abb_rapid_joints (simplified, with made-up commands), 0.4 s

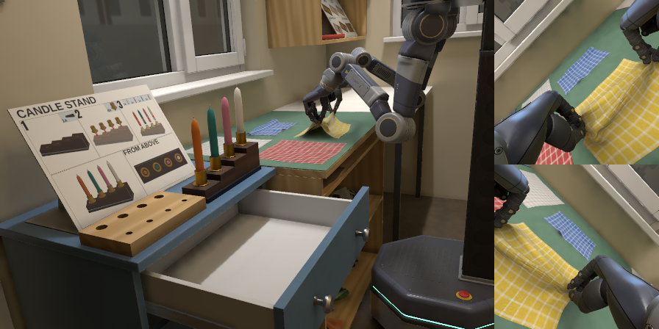R joints 37 27 -66 114 9 -90 28, 456 -96 822, 1 0 -100, 99 15 0, 0, tips 15 36 123, 24 46 124, 5 45 122, -10 43 56, -22 42 51. L joints 26 18 -48 116 3 -91 17, 453 105 823, 1 0 -100, -99 16 -1, 0, tips 17 -33 122, 21 -41 122, 5 -40 122, -10 -43 56, -22 -42 51. Torso joints 505. Base. Camera -57 1534 1121, 48 -83 -29, -88 -48 -8
T_ROB_R: MoveAbsJ [36.7,26.7,-65.6,114.3,8.9,-90.3,28.1], v10, fine, tool0;
T_ROB_R: g_MoveTo 0.0;
T_ROB_R: Set_thumb [15.2,36.4,123.1];
T_ROB_R: Set_index [24.0,46.2,124.4];
T_ROB_R: Set_middle [4.8,44.5,122.4];
T_ROB_R: Set_ring [-9.7,43.1,56.1];
T_ROB_R: Set_little [-21.8,41.6,50.9];
T_ROB_L: MoveAbsJ [26.2,17.8,-48.0,115.6,3.4,-91.1,17.0], v10, fine, tool0;
T_ROB_L: g_MoveTo 0.0;
T_ROB_L: Set_thumb [16.9,-32.8,122.4];
T_ROB_L: Set_index [21.3,-41.4,122.3];
T_ROB_L: Set_middle [5.4,-40.5,121.9];
T_ROB_L: Set_ring [-10.1,-42.7,55.9];
T_ROB_L: Set_little [-21.9,-41.7,51.0];
Set_torso [505.4];
Set_base [0.0,0.0,0.0];

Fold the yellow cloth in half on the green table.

T_ROB_R: MoveAbsJ [33.2,32.9,-62.0,117.2,13.6,-97.1,31.1], v100, fine, tool0;
T_ROB_R: Set_thumb [19.0,63.5,110.9];
T_ROB_R: Set_index [18.3,33.0,117.8];
T_ROB_R: Set_middle [5.1,35.8,117.2];
T_ROB_R: Set_ring [-9.9,42.9,56.0];
T_ROB_R: Set_little [-21.3,41.3,51.0];
T_ROB_L: MoveAbsJ [23.7,24.4,-46.0,118.1,7.2,-98.5,19.9], v100, fine, tool0;
T_ROB_L: Set_thumb [18.1,-54.6,113.6];
T_ROB_L: Set_index [18.4,-32.4,117.4];
T_ROB_L: Set_middle [4.5,-32.9,117.7];
T_ROB_L: Set_ring [-10.6,-42.2,56.4];
T_ROB_L: Set_little [-21.3,-40.9,51.3];
Set_base [-0.1,0.0,0.0];
